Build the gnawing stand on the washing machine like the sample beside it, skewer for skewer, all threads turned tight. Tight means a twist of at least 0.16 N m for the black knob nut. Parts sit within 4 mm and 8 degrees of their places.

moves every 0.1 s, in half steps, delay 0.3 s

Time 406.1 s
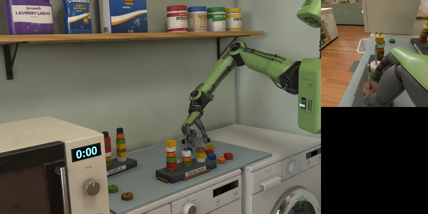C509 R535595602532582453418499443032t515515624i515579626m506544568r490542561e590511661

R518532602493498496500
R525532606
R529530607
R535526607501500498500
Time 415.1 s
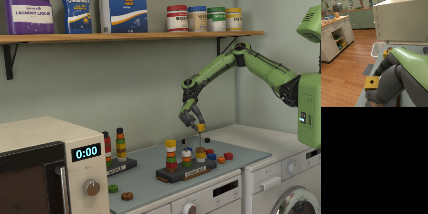C509 R535580599544575451426500433015t515525624i516564625m507545563r490543556e592511657

R500534500500506500500
R500548500500508500500
R500552500500510500500
R500552500500512500500
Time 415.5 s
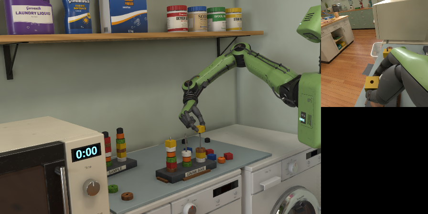C509 R535582599543575451425500434015t515525624i516564625m507545563r490543556e592512658

R500548500502512501500
R500538500502510501500
R500526500500510500500
R500514500495510496500
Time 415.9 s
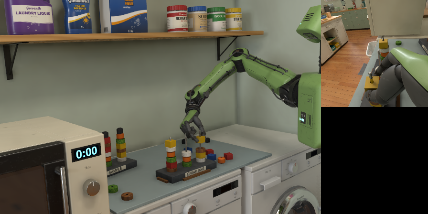C509 R535593599539575447420500440015t515525624i516564625m507545563r490543556e591518660

R500504503491510495500
R500500503491510495500
R500500500493508496500
hold
